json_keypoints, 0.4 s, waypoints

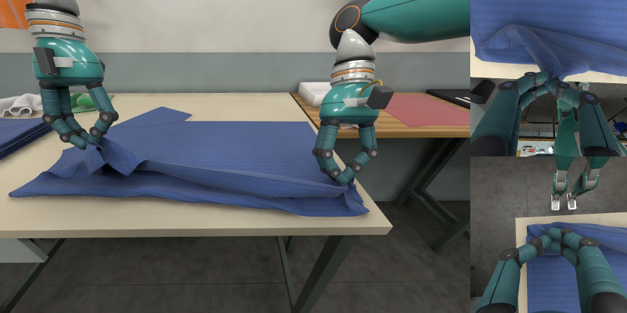R 443 -186 845, -47 1 -88, -1 100 1, 0, tips 0 -4 142, 12 7 145, -12 7 145. L 479 248 894, -25 0 -97, 1 -100 0, 0, tips 0 6 142, 12 -7 144, -12 -6 144. Base. Head 0 35. Camera 196 0 1059, 81 0 -58, 0 -100 0
{"right": {"points": [499.5, -186.2, 950.6, 442.6, -195.6, 844.9, 442.5, -175.6, 845.1], "thumb": [0.0, -4.4, 141.7], "index": [11.5, 7.1, 144.6], "middle": [-11.5, 6.7, 144.6]}, "left": {"points": [509.2, 248.3, 1010.5, 479.2, 237.7, 894.4, 479.1, 257.7, 894.3], "thumb": [0.0, 6.0, 141.6], "index": [11.5, -6.9, 144.2], "middle": [-11.5, -6.4, 144.0]}, "base": [0.0, 0.0, 0.000], "head": [-0.001, 0.619]}

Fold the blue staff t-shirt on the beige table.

{"right": {"points": [485.8, -187.2, 952.8, 428.6, -196.4, 847.2, 428.5, -176.4, 847.4], "thumb": [0.0, 14.5, 130.3], "index": [11.5, -10.3, 135.7], "middle": [-11.5, -10.8, 135.6]}, "left": {"points": [487.7, 248.9, 1015.3, 453.6, 237.8, 900.3, 453.4, 257.8, 900.1], "thumb": [0.0, -12.6, 130.3], "index": [11.5, 9.3, 135.9], "middle": [-11.5, 8.6, 136.9]}, "base": [-0.1, 0.0, 0.000]}
